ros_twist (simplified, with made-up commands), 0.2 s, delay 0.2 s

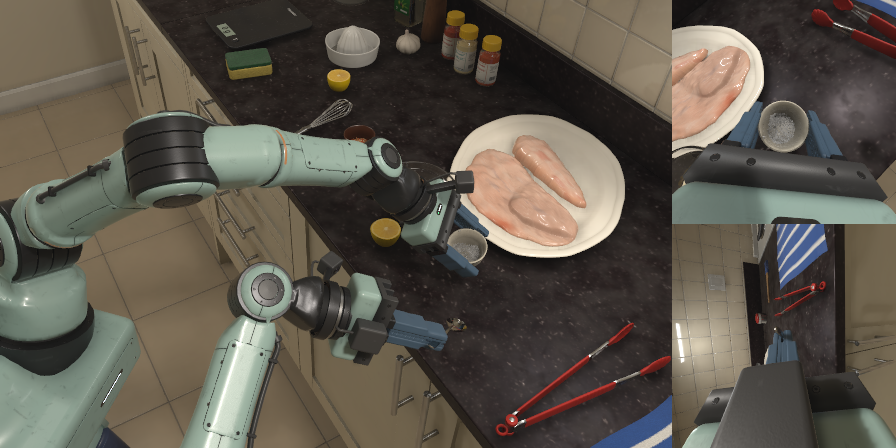R 537 165 1040, 89 26 -38, -25 -42 -87, 1. L 567 387 973, 69 14 -71, -8 -96 -27, 59. Camera 551 -339 1722, -19 68 -70, 96 26 0

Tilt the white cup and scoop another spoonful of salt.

right_twist: {linear: {x: 0.000, y: 0.000, z: 0.000}, angular: {x: 0.00, y: 0.00, z: 0.00}}
right_gripper: {position: 0.000}
left_twist: {linear: {x: 0.001, y: 0.006, z: 0.013}, angular: {x: -0.72, y: -0.05, z: 0.01}}
left_gripper: {position: 0.048}
